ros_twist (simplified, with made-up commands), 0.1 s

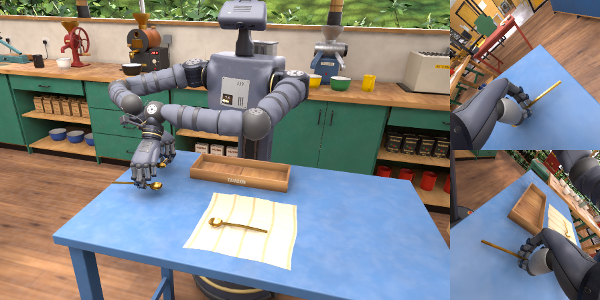R 436 -103 37, 0 1 -100, -22 98 1, 5, tips 14 35 125, 24 54 126, 7 56 126, -10 40 66, -22 39 60. L 601 -53 37, 0 0 -100, -94 -34 0, 3, tips 15 -37 124, 23 -56 125, 6 -55 126, -10 -41 62, -21 -40 56. Base. Camera 1194 577 533, -79 -45 -42, -51 86 2

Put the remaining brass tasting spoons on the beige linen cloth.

right_twist: {linear: {x: -0.004, y: 0.003, z: 0.120}, angular: {x: 0.00, y: 0.00, z: 0.00}}
right_gripper: {position: 0.000}
right_thumb: {thumb_x: 0.004, thumb_y: 0.010, thumb_z: -0.005}
right_index: {index_x: -0.004, index_y: -0.020, index_z: -0.008}
right_middle: {middle_x: 0.000, middle_y: 0.000, middle_z: 0.000}
right_ring: {ring_x: 0.000, ring_y: -0.005, ring_z: -0.010}
right_little: {little_x: 0.005, little_y: 0.000, little_z: -0.010}
left_twist: {linear: {x: -0.003, y: 0.000, z: 0.122}, angular: {x: 0.00, y: 0.00, z: 0.00}}
left_gripper: {position: 0.000}
left_thumb: {thumb_x: 0.000, thumb_y: 0.000, thumb_z: 0.000}
left_index: {index_x: 0.000, index_y: 0.000, index_z: 0.000}
left_middle: {middle_x: 0.000, middle_y: 0.000, middle_z: 0.000}
left_ring: {ring_x: 0.000, ring_y: 0.001, ring_z: -0.012}
left_little: {little_x: 0.000, little_y: 0.000, little_z: 0.000}
cmd_vel: {linear: {x: 0.000, y: 0.000}, angular: {z: 0.00}}
